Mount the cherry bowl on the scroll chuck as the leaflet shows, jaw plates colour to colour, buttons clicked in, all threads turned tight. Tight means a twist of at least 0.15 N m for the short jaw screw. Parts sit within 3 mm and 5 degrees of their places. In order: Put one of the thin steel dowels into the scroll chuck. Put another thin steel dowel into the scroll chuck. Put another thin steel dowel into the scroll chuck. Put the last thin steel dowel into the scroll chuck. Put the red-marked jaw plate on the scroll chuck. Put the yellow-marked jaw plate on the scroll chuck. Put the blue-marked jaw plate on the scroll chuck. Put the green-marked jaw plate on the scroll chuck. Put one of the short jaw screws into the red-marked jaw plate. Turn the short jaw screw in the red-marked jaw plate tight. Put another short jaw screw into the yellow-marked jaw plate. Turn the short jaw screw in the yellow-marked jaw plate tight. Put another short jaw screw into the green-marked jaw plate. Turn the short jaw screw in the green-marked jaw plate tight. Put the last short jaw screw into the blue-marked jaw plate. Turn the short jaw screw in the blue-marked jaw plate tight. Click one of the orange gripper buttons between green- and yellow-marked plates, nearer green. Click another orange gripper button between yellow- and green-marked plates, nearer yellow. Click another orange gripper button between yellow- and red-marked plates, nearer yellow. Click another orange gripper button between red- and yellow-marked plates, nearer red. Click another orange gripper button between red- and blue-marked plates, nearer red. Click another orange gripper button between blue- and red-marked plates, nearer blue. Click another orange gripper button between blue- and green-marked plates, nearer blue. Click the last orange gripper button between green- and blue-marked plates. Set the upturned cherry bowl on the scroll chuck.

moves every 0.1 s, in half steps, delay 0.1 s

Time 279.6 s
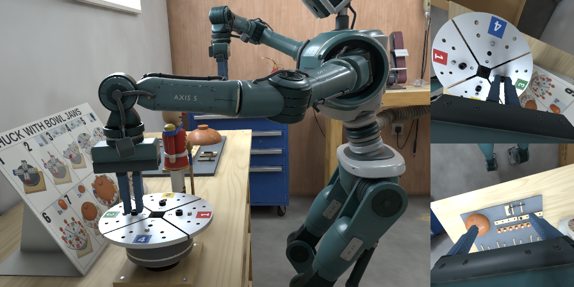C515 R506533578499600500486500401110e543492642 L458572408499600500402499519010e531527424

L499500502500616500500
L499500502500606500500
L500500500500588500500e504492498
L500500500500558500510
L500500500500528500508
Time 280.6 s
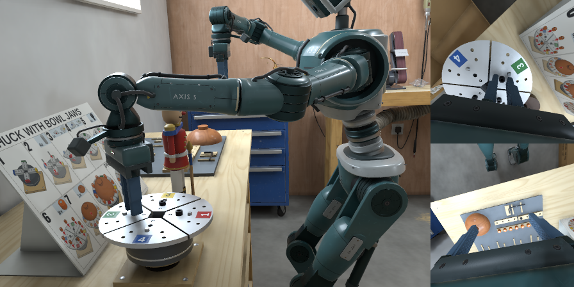C515 R506533578499600500486500401110e543492642 L458572408499600500434500575018e531526424

L500500500500384500500
L500500500500384500500
L500500500500384500500
L500502500500384500500e501498498
L500500500500382500500
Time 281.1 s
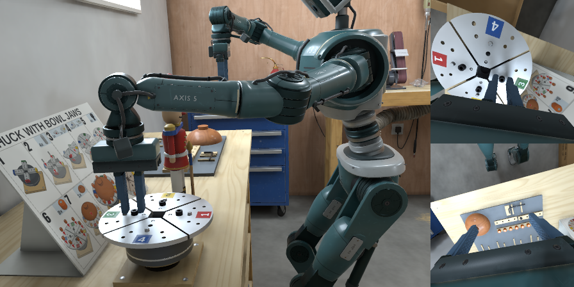C515 R506533578499600500486500401110e543492642 L458572408499600500402499482018e531527424

L500498500500382500500
L502500501500384500500
L500502500500384500500
L501500498500384500500
L500500500501384498500
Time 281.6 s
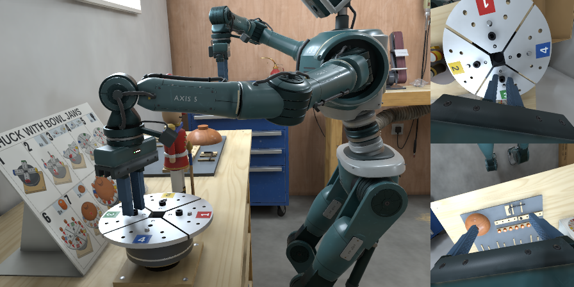C515 R506533578499600500486500401110e543492642 L458572408499600500476499403018e531528424

L500500500501384498500e500498503
L500500500500382500500
L500500500500384500500
L500500500500384500500
L500500500500384500500
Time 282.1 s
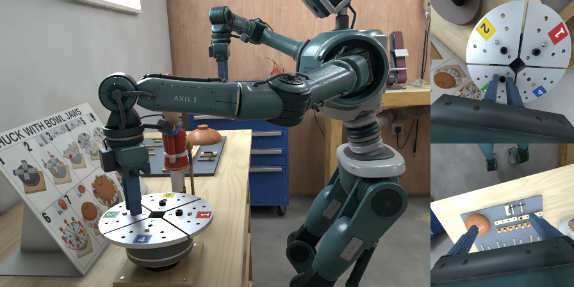C515 R506533578499600500486500401110e543492642 L458572408499600500564500423018e531528425

L500500500500384500500
L500500500500382500500e500500500
L500500500500384500500
L500500500500384500500
L500500500500384500500
